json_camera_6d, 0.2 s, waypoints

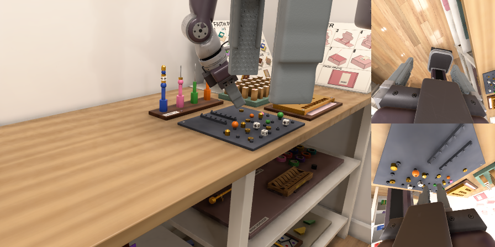R 139 -63 883, 50 73 46, -15 -46 88, 21. L 65 -43 274, -2 94 33, -15 -33 93, 94. Base. Camera 303, 3 -94 -33
{"right": {"position": [0.139, -0.063, 0.883], "rotation": [-0.851, 0.511, 0.124, -0.147, -0.457, 0.877], "gripper": 0.021}, "left": {"position": [0.065, -0.043, 0.274], "rotation": [-0.988, 0.028, -0.149, -0.150, -0.331, 0.932], "gripper": 0.094}, "base": [0.000, 0.000, 0.000]}

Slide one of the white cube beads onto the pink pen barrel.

{"right": {"position": [0.154, -0.052, 0.869], "rotation": [-0.790, 0.611, 0.040, -0.292, -0.434, 0.852], "gripper": 0.021}, "left": {"position": [0.065, -0.043, 0.274], "rotation": [-0.988, 0.028, -0.150, -0.150, -0.332, 0.931], "gripper": 0.094}, "base": [0.000, 0.000, 0.000]}
